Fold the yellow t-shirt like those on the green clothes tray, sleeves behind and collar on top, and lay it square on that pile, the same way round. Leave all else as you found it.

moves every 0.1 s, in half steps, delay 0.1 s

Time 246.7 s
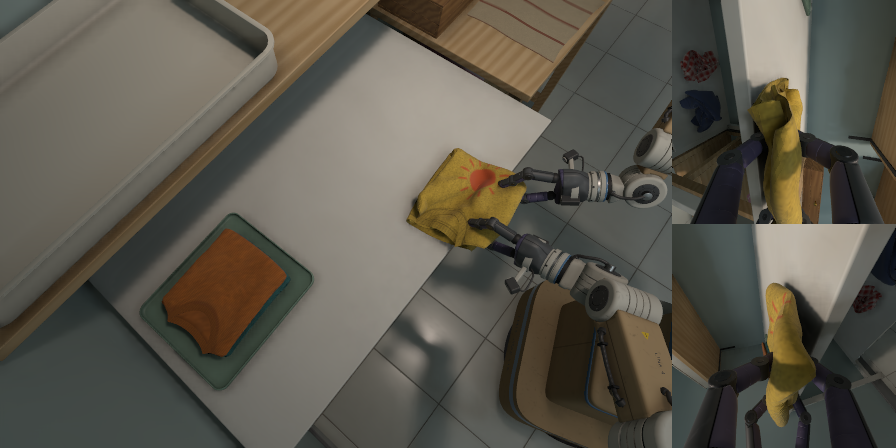C569 R577694345405529515526595480004t500488644i500508643e664642383 L559694324427532560474405519001t500510643i500493642e596648229

R496464501499502498500 L496466501497500497500
R494464500499502498500 L493466502497500497500
R492464500497502497500 L491464502497500497500
R489464501497502495500 L489462501
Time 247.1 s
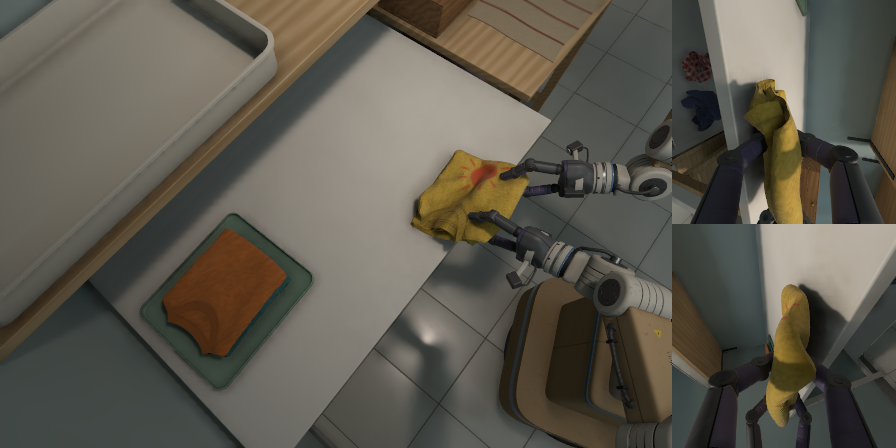C569 R576688346406531515527594479004t500488644i500508644e664639383 L557688325428535560472406521001t500510643i500493643e596645229

R487462501 L487462502499502498500
R487462501499502498500 L487462502499502498500
R487462501499502498500 L485464502499502498500
R487464501499502498500 L484464504499502498500
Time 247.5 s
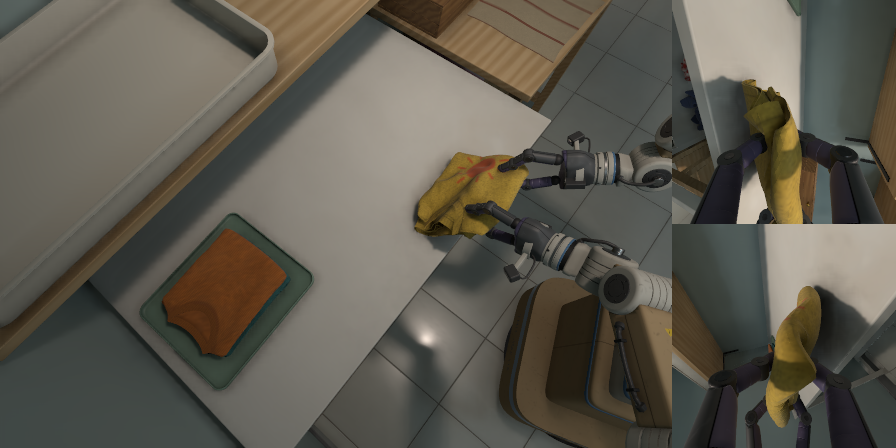C569 R572680347407534516530593477004t500488644i500508644e665634381 L554679326429538560470407523001t500510643i500493643e598640229

R485464500 L485464502499502498500
R486466498500502500500 L485466500498504499500
R487468496500504500500 L484466499500504500500
R487466494500504500500e491480479 L482468497500504500500
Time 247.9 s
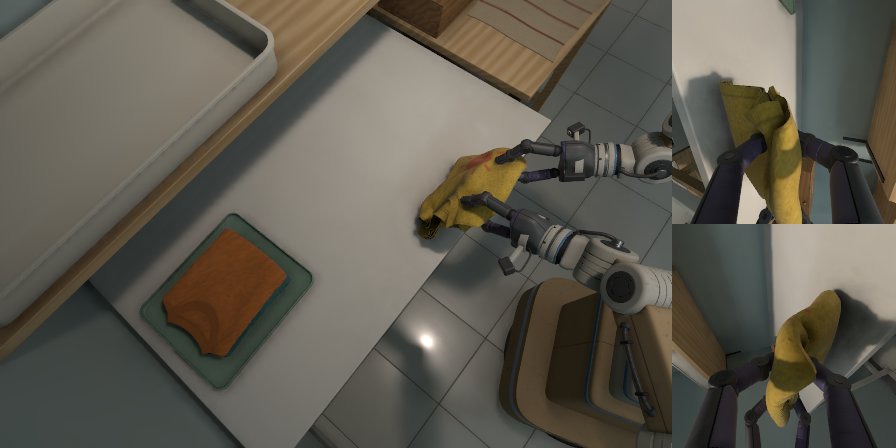C569 R569674347408534517530592476004t500488644i500509644e665632380 L551673327431539561470408525001t500510643i500493643e598638229

R485468494500504500500 L483470495500504500500
R484470491500504500500 L481470493502504501500
R482472489500506500500 L479470492502504501500
R483472487500506500500 L477472491500506500500
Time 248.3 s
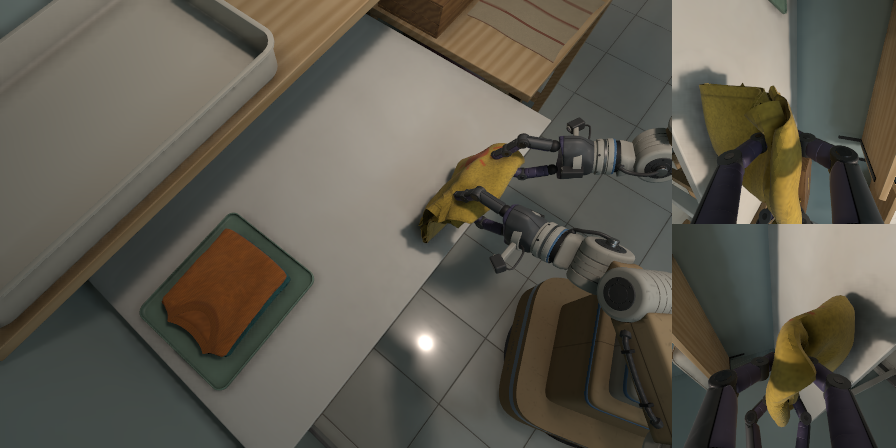C569 R565667346408534520529592474004t500488644i500509644e662627374 L545667326433539563471408525001t500510643i500493643e598635226

R482472484502506501500 L478472490500506500500
R482472484502506501500 L477474487500506500500
R482474482500506500500 L477476487502506501500
R482476482500508500500 L477476487501508502500
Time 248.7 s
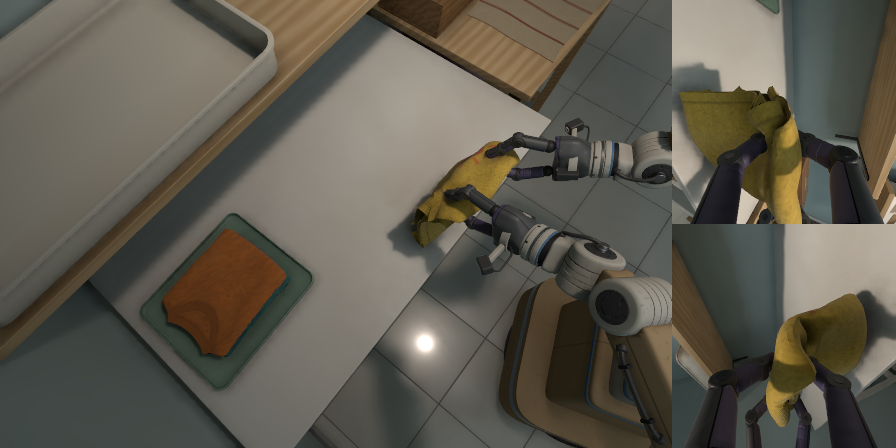C569 R561662343409535524528592473004t500488644i500508644e658624367 L540662325436539566472408527001t500510643i500493643e597634224

R480478482502508501500 L475478487499508502500
R480480482502506501500 L477478487500508500500
R482480482499506502500 L477480485502506501500
R482480482499506502500 L477482485502506501500
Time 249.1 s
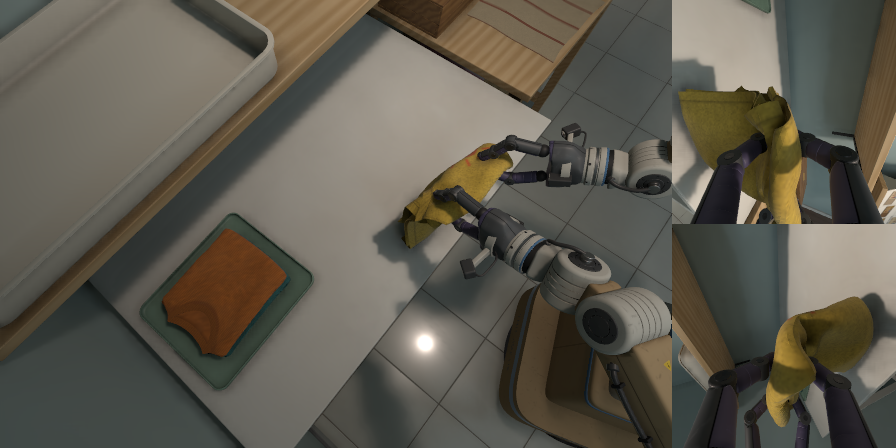C569 R556658340411534529526592472004t500488644i500508644e654623359 L534658322440538570474408528001t500510643i500493643e597634221

R483482481502506501500 L479484486500506500500
R484484483502506501500 L480484488500506500500
R488486484501506502500 L482486489501506502500
R487488486501506502500 L484488489501506502500
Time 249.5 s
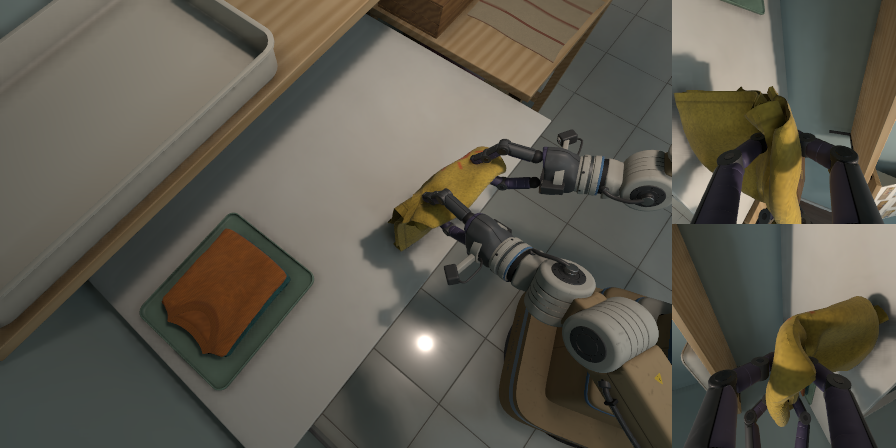C569 R552655337412533533524593472004t500488644i500508644e651622351 L529655320443538573475407529001t500510643i500493643e596634220

R489488487500506500500 L486488490
R491490487500504500500 L488490490500504500500
L495492495
R501496498
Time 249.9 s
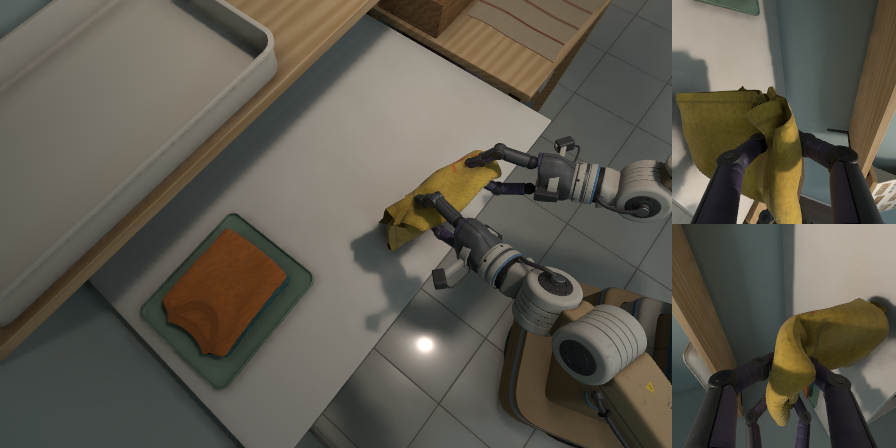C569 R549654334413533536523593471004t500488644i500508644e649623346 L526653318445538574476407529001t500510643i500493643e596634220

L504496499
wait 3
R504498501
R505498504
hold
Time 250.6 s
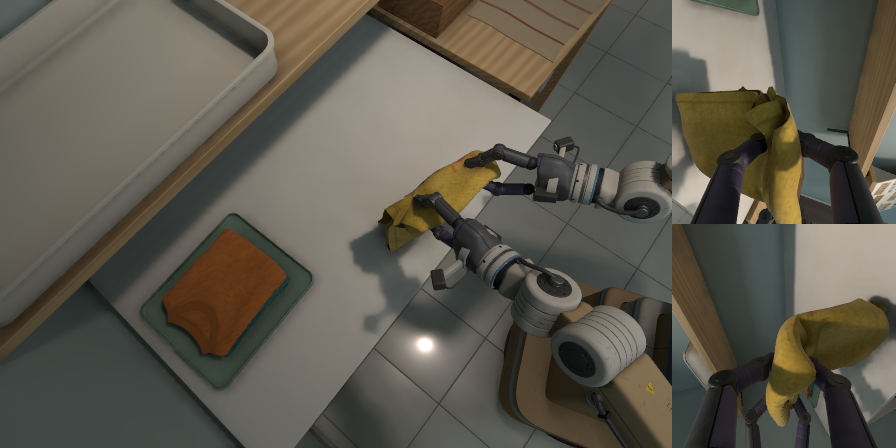C569 R549654334413533536523593471004t500488644i500508644e650623346 L526653318445538574476407529001t500510643i500493643e596634220

hold
hold
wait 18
R505488497500502500500 L504492499
R507480496498502499500 L507484498
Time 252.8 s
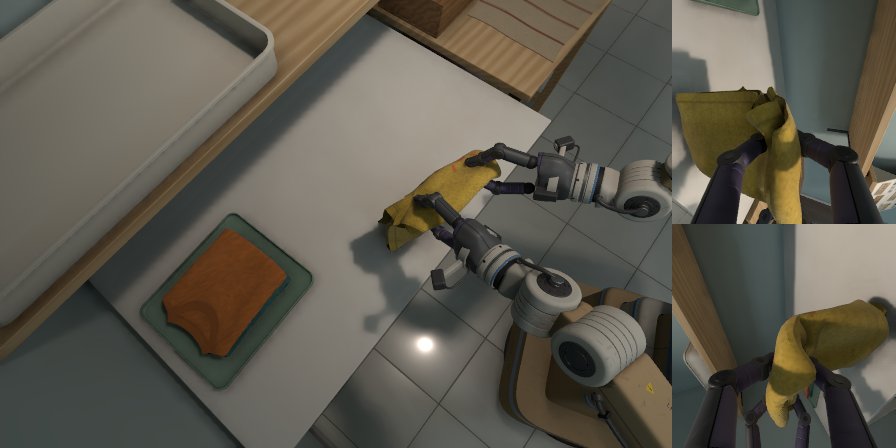C569 R549653335413533536523593471004t500488644i500508644e650622346 L526653318445538574476407529001t500510643i500493643e596634220

R508474494 L510476494
R508472494498500499500 L510472493498500499500
R509468490 L511470491
R509466490498500499500 L512468489499500498500
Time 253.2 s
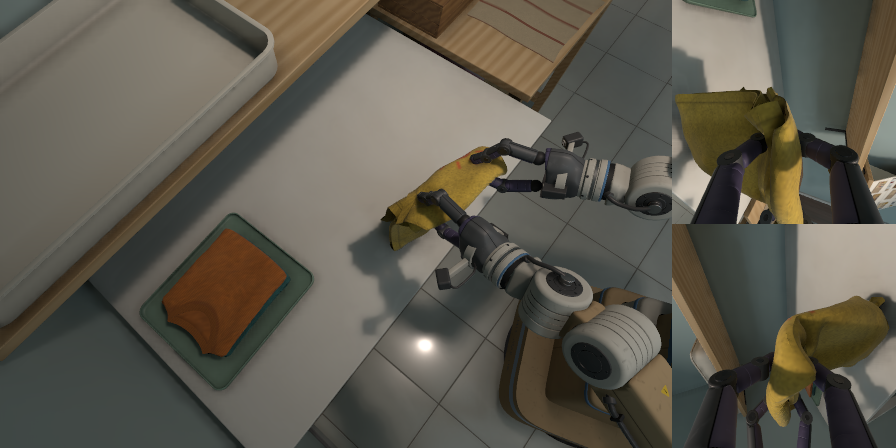C569 R551648333413534536523592470004t500488644i500508644e651620344 L528648317445538574476408530001t500510643i500493643e598630219

R512464489499500498500 L510464486499500498500
R512464487499500498500 L513464485496500499500
R513464485498500499500 L513462483496500499500
R513464483496500499500 L515462484
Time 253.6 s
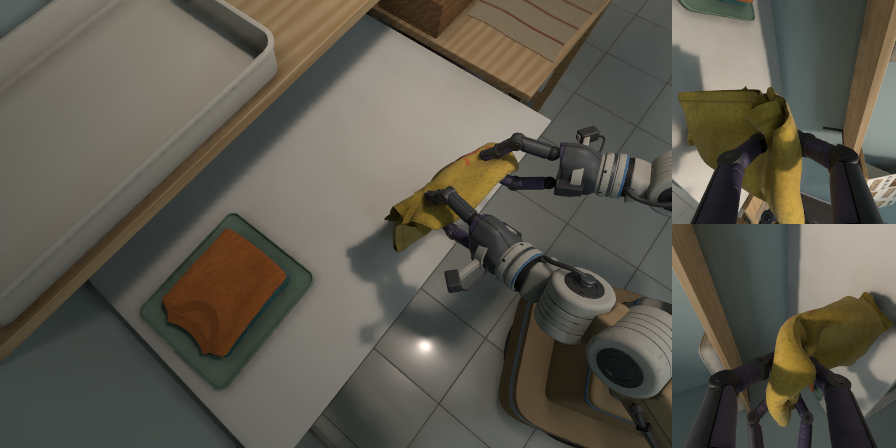C569 R552641330414536536525592469004t500488644i500508644e653616341 L530641314445540573475409532001t500510643i500493643e600626218

R515462484 L516464482499500498500
R516464482497500497500 L516464480497500497500
R516462480 L516462480
R516464480497498497500e514478473 L519464478496500499500
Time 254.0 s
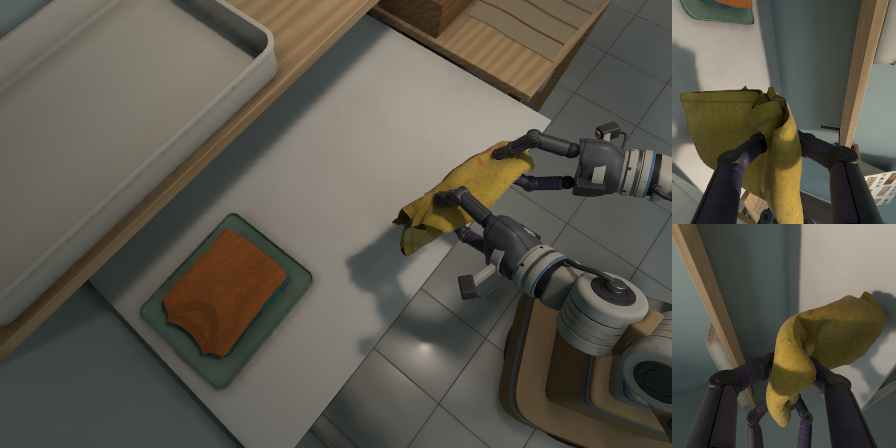C569 R555633326414538535526590466004t500488644i500509644e655613336 L532633310446542573473409533001t500510643i500493643e602621217

R516466480e519476470 L517468478497498497500
R519466478496500499500 L519466476497498497500
R517470476 L519470476496500499500
R517470478497500497500 L517472476496500499500
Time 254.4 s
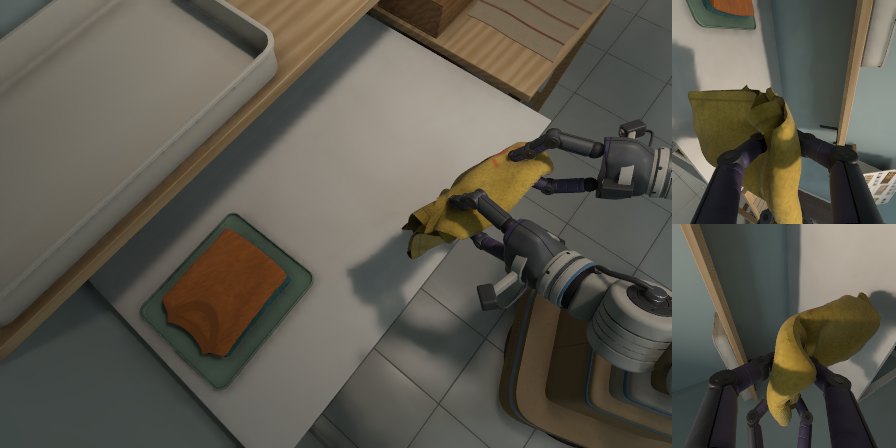C569 R558626321414539533527589465004t500488644i500509644e658608330 L536627305446545571472411535001t500510643i500493643e605616214

R517474478 L517474476497500497500
R517474478498500499500 L517476476497500497500
R516480480498500499500 L516478480
R515482484 L514482481498500499500
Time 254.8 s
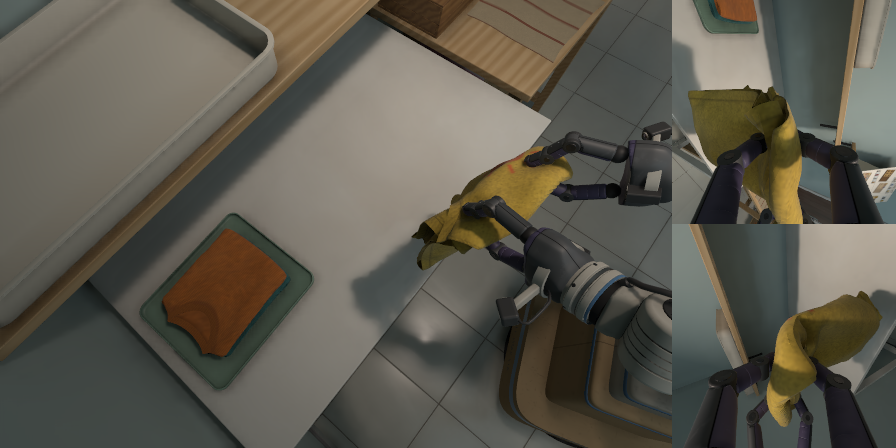C569 R561622316415541533529588463004t500488644i500509644e660607324 L538622300447547571470412536001t500510643i500493643e607613212

R513484485499500498500 L513484485496500499500
R512486489 L512486489
R510490494498500499500 L510492494
hold
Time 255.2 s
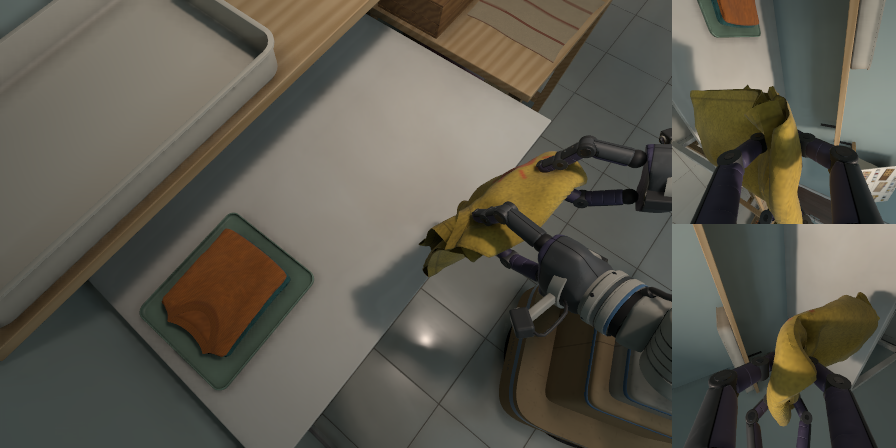C569 R562619314415543532530588462004t500488644i500509644e661606320 L540620297447548570470412538001t500510643i500493643e608611211

hold
hold
hold
hold
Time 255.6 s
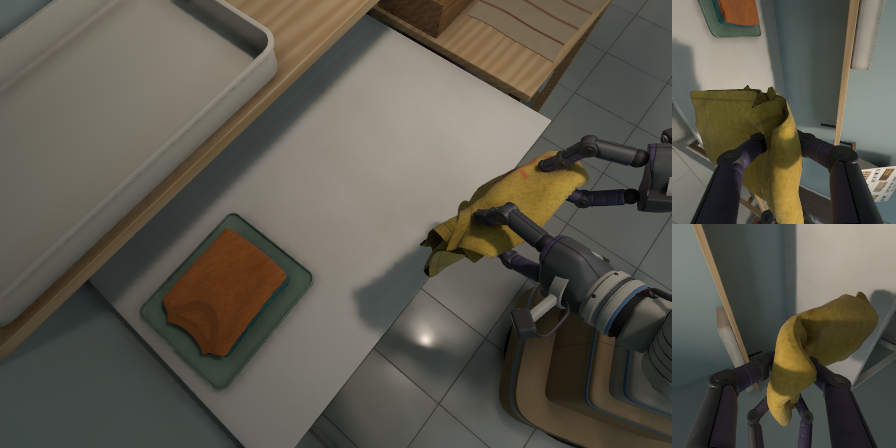C569 R562619314416543532530588462004t500488644i500509644e661606320 L540620297447548570470412538001t500510643i500493643e608611211

hold
hold
hold
hold
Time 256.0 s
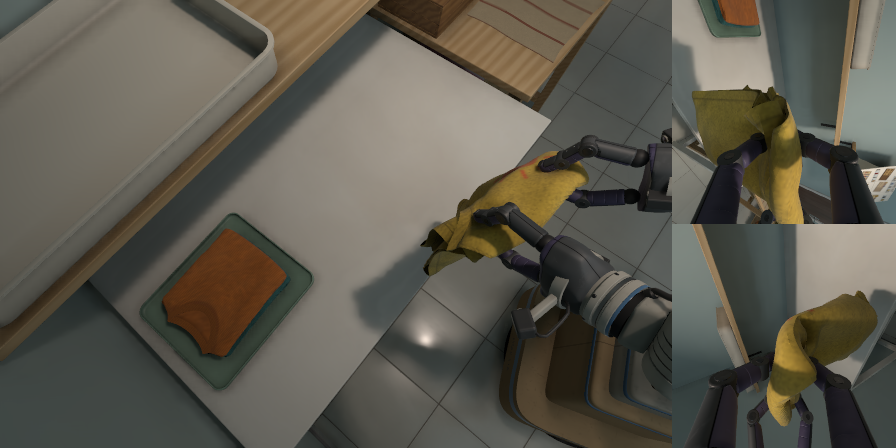C569 R562619314416543532530588462004t500488644i500509644e661606320 L540620297447548570470412538001t500510643i500493643e608611211

hold
hold
hold
hold
hold
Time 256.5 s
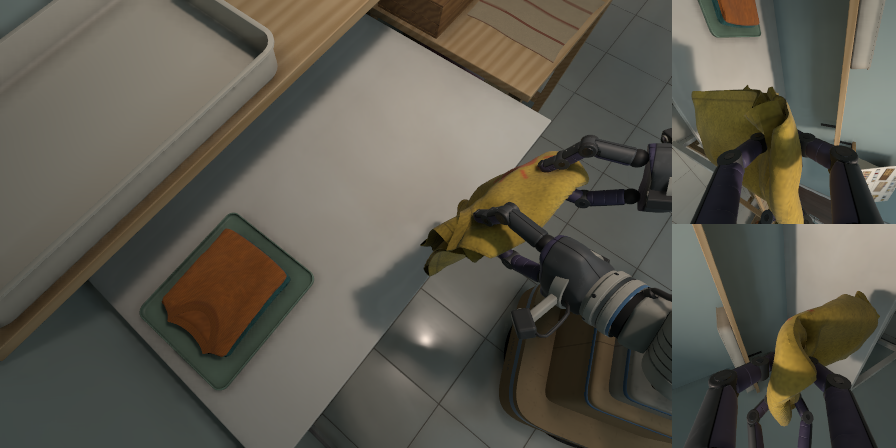C569 R562619314416543532530588462004t500488644i500509644e661606320 L540620297447548570470412538001t500510643i500493643e608611211

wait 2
B501501500
B505503502
L502498499 B511506504
R499500502 B517509505
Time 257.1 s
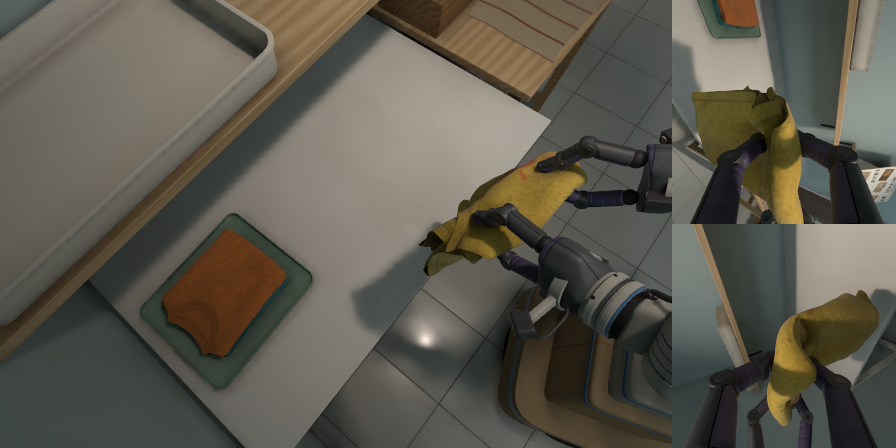C569 R560619313415543532530588462004t500488644i500509644e658606320 L538619296447548569470412538001t500510643i500493643e606611210

B522512506
B527515508
B532517510
R504498499 B535519511
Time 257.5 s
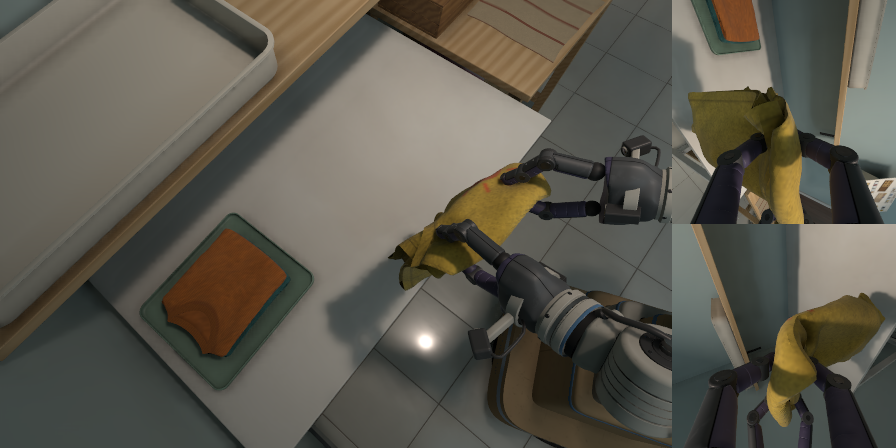C569 R546619308415543530531588463004t500488644i500509644e645606317 L524620291445548568469412537001t500510643i500493643e595611206

B539521512
B541522513
B543524514
B543524514
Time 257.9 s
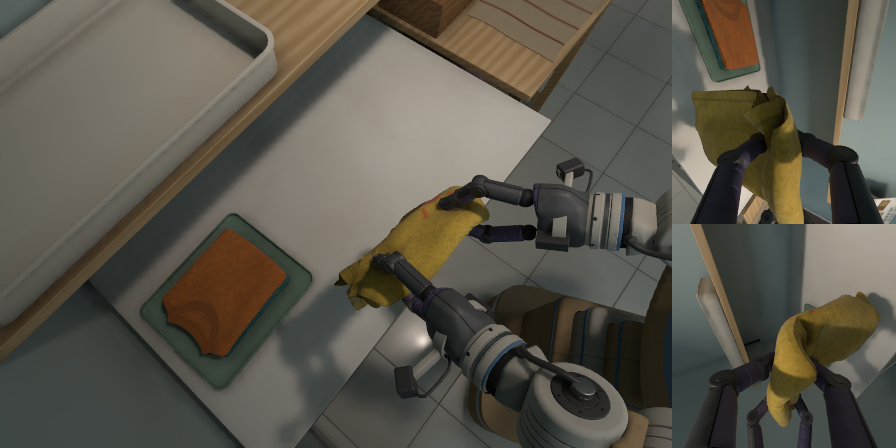C569 R524620299414543526532587464004t500488644i500509644e623606312 L503620281443548566467413536001t500510643i500493643e577611199

B545525514
B544524513
B542523513
L506496502500500500500 B539522512
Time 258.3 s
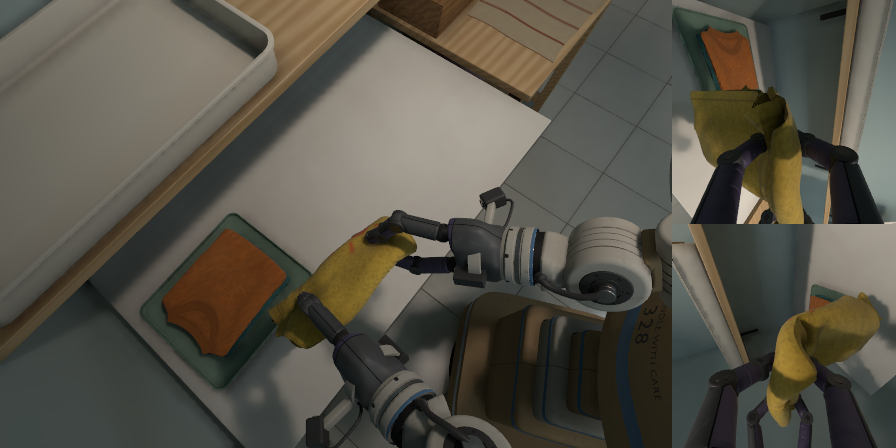C569 R501620288413543523534587465004t500488644i500509644e599606306 L481620270440548564466413534001t500510643i500493643e558611191

B536520511
B534518510
B530516510
B524513508
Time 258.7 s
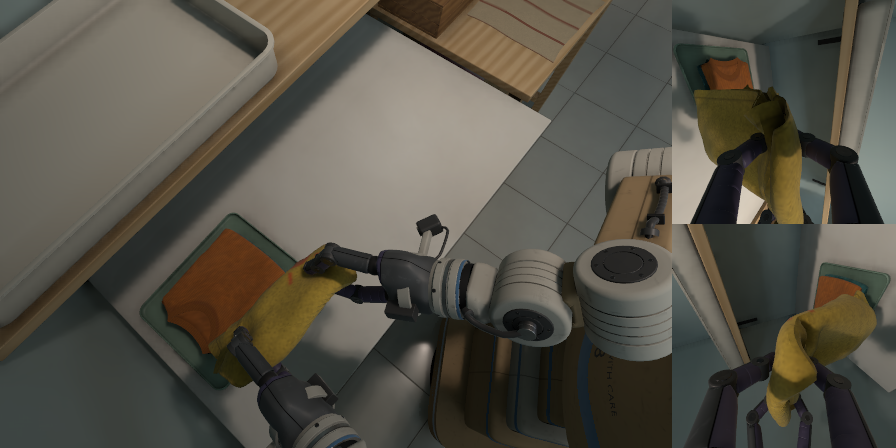C569 R484620280412543520535587466004t500488644i500509644e582606300 L464620260438548562465413533001t500510643i500493643e544611184

Ri500460470 B518510506
B514508504
B508505502
B505501501
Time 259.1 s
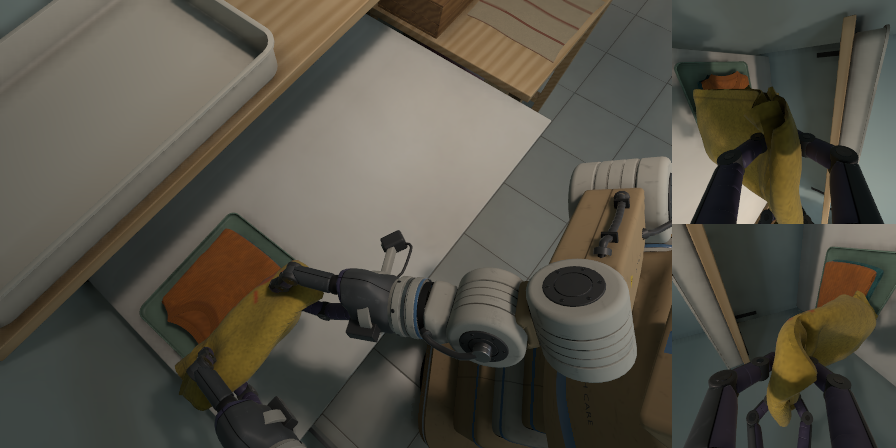C569 R477619276412543519535588467004t500488644i500509644e574606298 L457620256437548561464412533001t500510643i500493643e538611181

B508495500
B517490500
B526485500
B532482501
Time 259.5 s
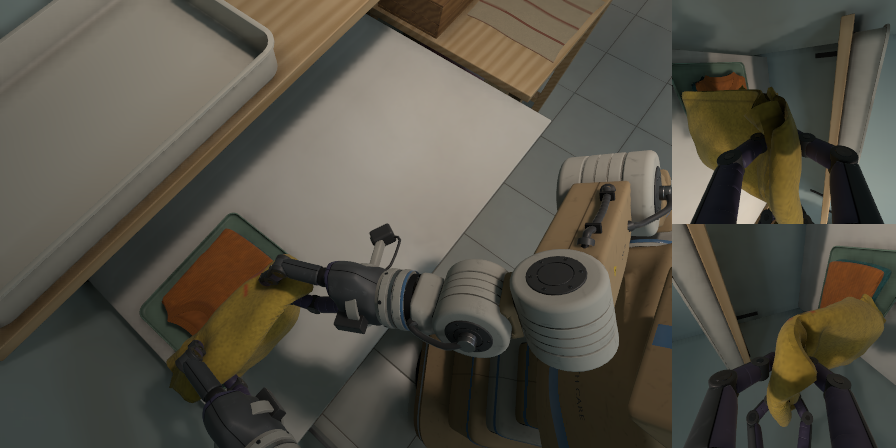C569 R472619281412543519535588467004t500488644i500509644e568606303 L452620261437548561464412533001t500510643i500493643e532611187

B533481501
B531482500
B526485500
B517491500
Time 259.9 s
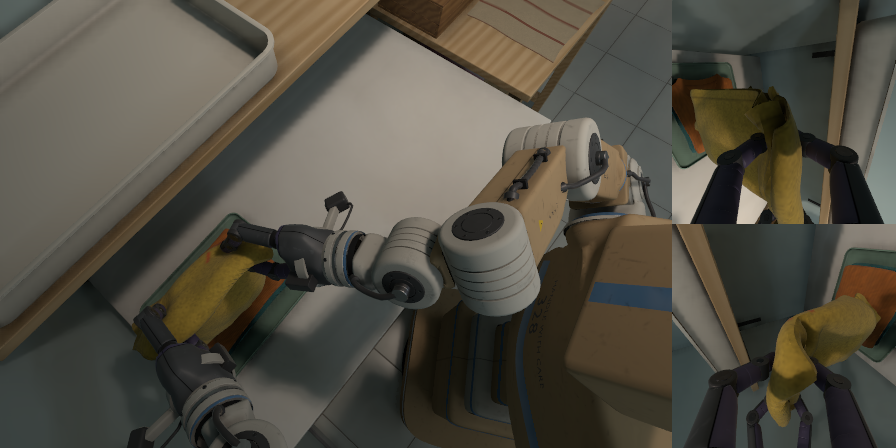C569 R460620291412543519536587467004t500488644i500509644e557606313 L440620271437549561464413533001t500510643i500493643e521611196

hold
hold
hold
hold
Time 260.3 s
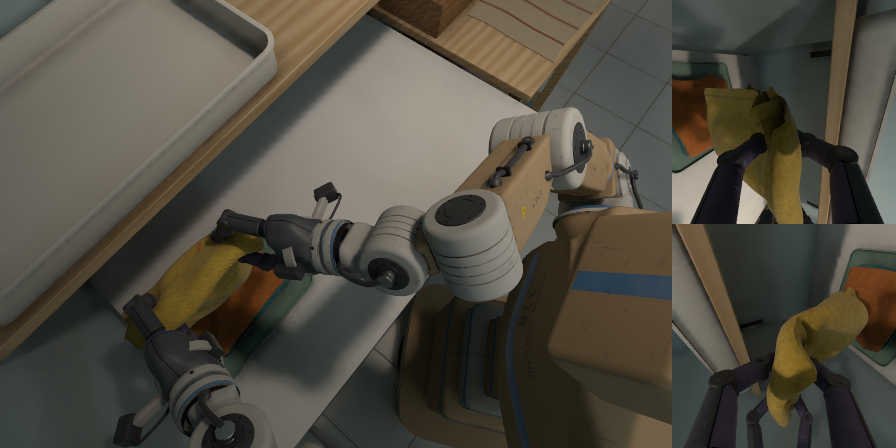C569 R459619292411543519535588467004t500488644i500509644e555606314 L439619272437548561464412533001t500510643i500493643e520611197

hold
hold
hold
hold
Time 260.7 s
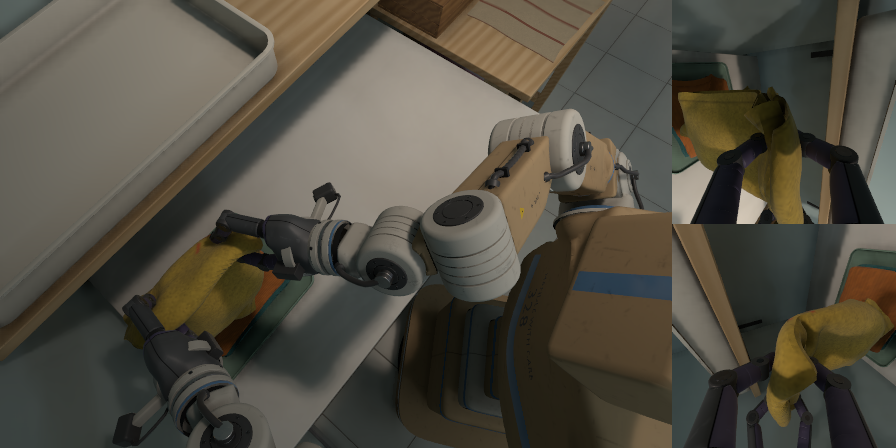C569 R458620292412543519535588467004t500488644i500509644e555606314 L439620272437548561464413533001t500510643i500493643e520611197

hold
hold
hold
hold
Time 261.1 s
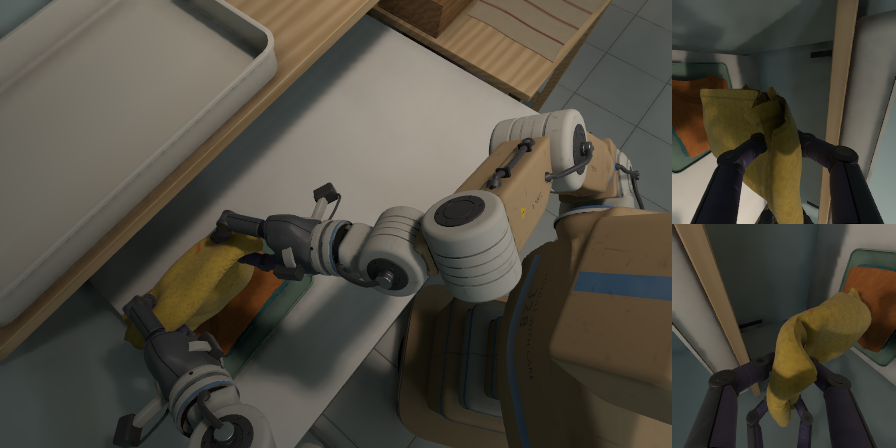C569 R459620292412543519535588467004t500488644i500509644e555606314 L439620272437548561464412533001t500510643i500493643e520611197

L504498501
hold
hold
hold
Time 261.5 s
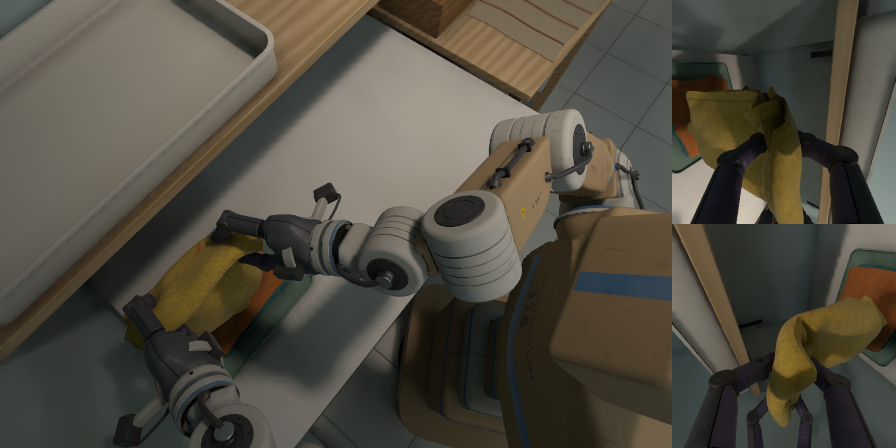C569 R459620292412543519535588467004t500488644i500509644e555606314 L439620272437548561464412533001t500510643i500493643e520611197

hold
hold
hold
hold
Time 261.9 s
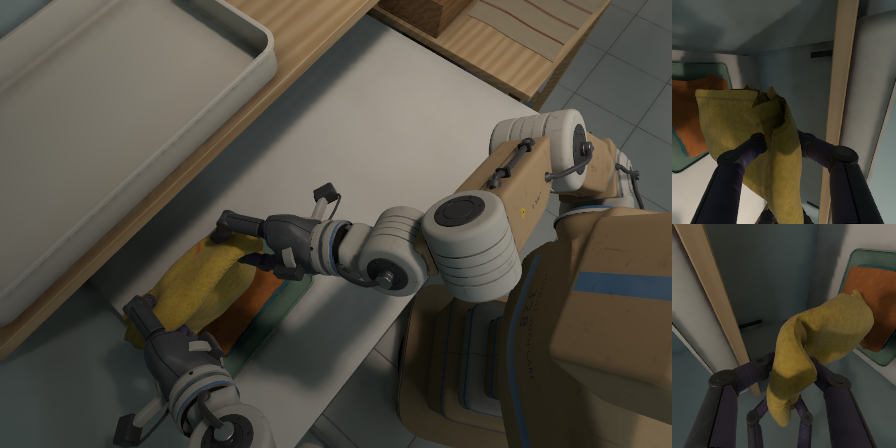C569 R459620292412543519535588467004t500488644i500509644e555606314 L439620272437548561464412533001t500510643i500493643e520611197

hold
hold
hold
hold
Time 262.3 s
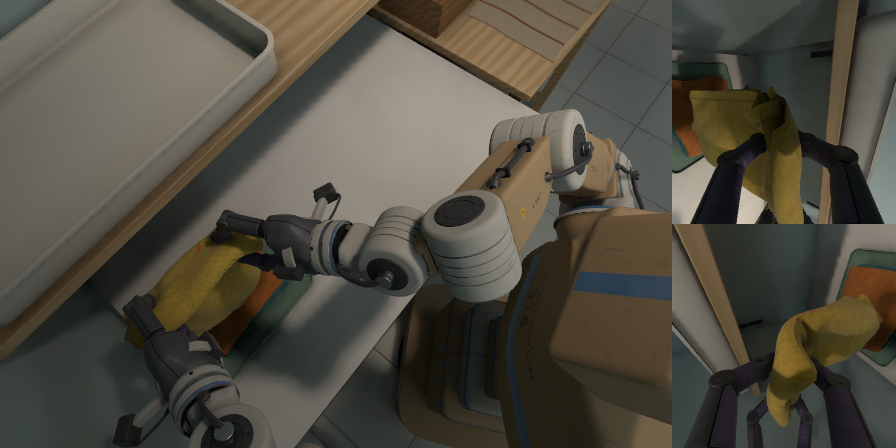C569 R459620292412543519535588467004t500488644i500509644e555606314 L439620272437548561464412533001t500510643i500493643e520611197

hold
hold
hold
hold
